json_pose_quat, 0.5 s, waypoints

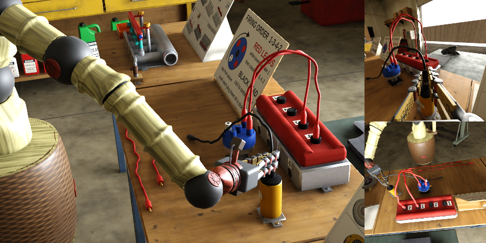R 681 -326 181, 77 59 -24, 61 -79 -1, 16. Camera 213 -1482 951, 19 86 -47, 97 -25 -6
{"arm": {"position": [0.681, -0.326, 0.181], "rotation": [0.202, -0.746, -0.252, -0.582], "gripper": 0.016}}

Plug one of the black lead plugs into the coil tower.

{"arm": {"position": [0.681, -0.325, 0.169], "rotation": [0.203, -0.747, -0.251, -0.582], "gripper": 0.000}}
